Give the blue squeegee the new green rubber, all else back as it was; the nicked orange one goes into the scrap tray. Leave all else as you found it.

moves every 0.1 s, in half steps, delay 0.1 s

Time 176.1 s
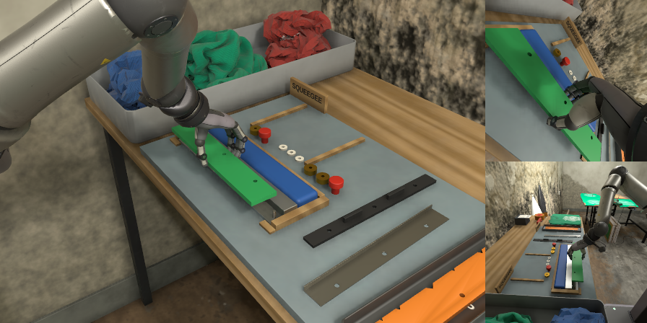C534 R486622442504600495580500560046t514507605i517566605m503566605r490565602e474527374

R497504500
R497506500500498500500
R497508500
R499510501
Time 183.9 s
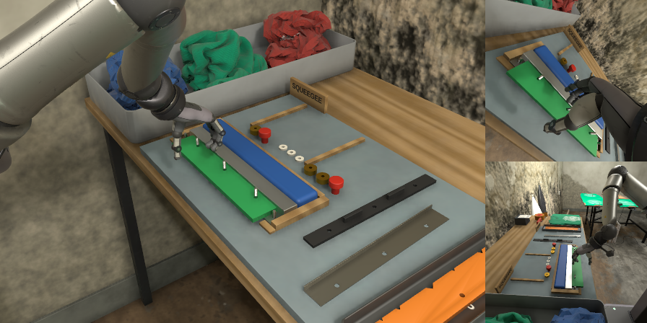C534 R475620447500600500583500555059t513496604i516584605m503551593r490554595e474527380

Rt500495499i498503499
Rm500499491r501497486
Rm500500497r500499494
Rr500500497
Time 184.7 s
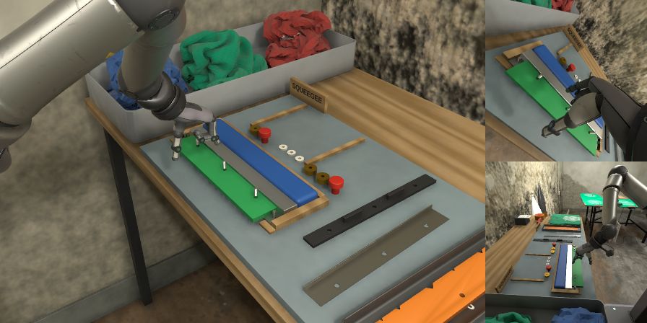C534 R476620446500600500584500554051t513495604i513579605m505537563r492534556e474527379

R568494446500542500500t500512487i500492488
R589496430500554500500t500506492i500497494
R601498420500562500500t500505493i500497496
R610498414500566500500t500502500i500498500m500500499
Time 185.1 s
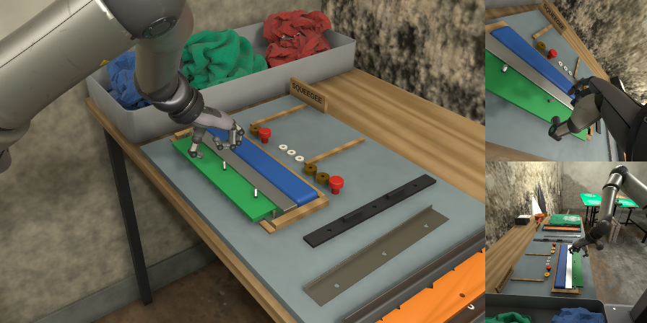C534 R487619437500600500595500533033t513508593i513570593m505537563r492534556e474527373

R611498413499568499500t500500499i500499499
R611498413499568499500t500502500i500499500
R610500411499568499500t500507498i500494498m500500498r500500498e506520467
R613500411500568500500t500501499i500501500m500500501r500500499e508522472
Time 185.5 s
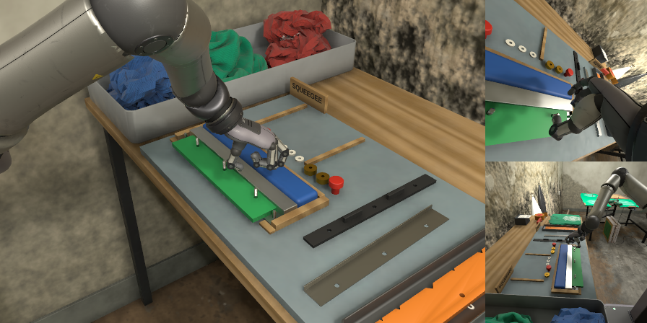C534 R506619423500600500600500495031t513509592i513568592m505537562r492534556e475528366

R611500410500568500500t500499499i500502500r500499500e511526477
R613498411499568499500r500500501e513526490
R611498413499568499500e514528500
R611498413499568499500e517532508
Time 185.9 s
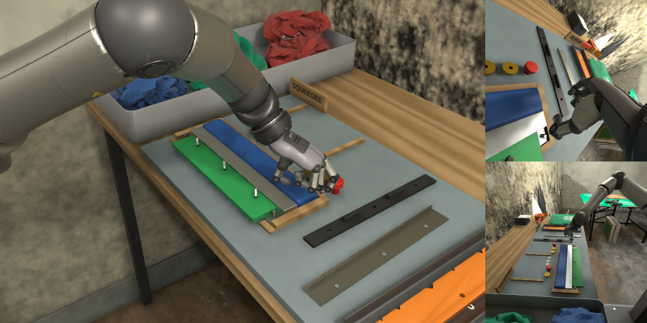C534 R525619409500600500591500458030t513510591i513569592m505537563r492534555e476532362

R611498413499566499500e519538515
R606502416500564500500e523546522
R597510421500560500500e523554531
R572528442500546497500e523556533
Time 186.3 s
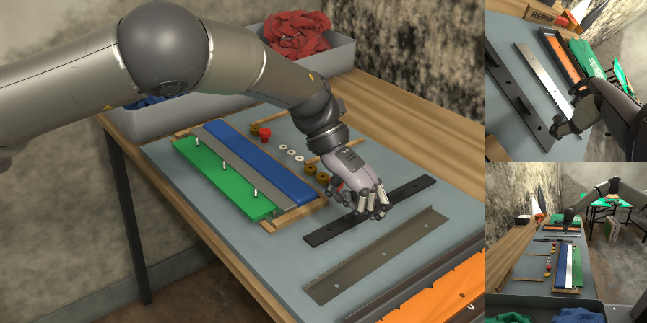C534 R543620394499600500569501428031t513510591i513569592m505537563r492534555e479538363

R546546464500528497500
R522548483500514497500
R508540491
R501524499
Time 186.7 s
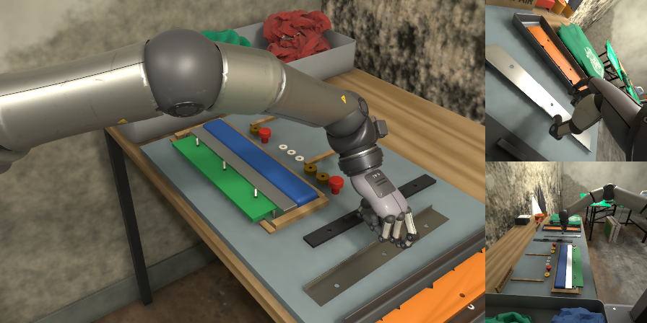C534 R551627388500600500556500417031t513510591i513569592m505537563r492534555e482546368

hold
hold
hold
hold
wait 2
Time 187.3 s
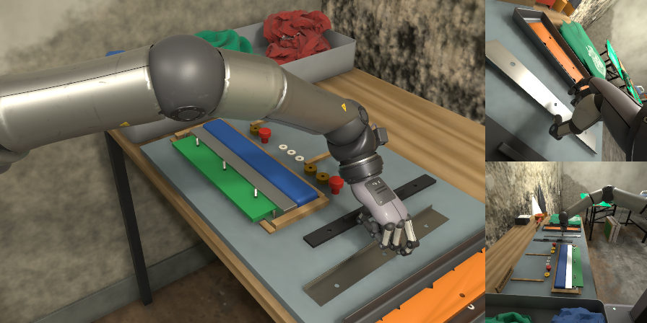C534 R551629388500600500555500417031t513510591i513569592m505537563r492534555e483548369

R499504501500498500500
R499512501500494500500
R500526503499492501500
R499534504
R499530501
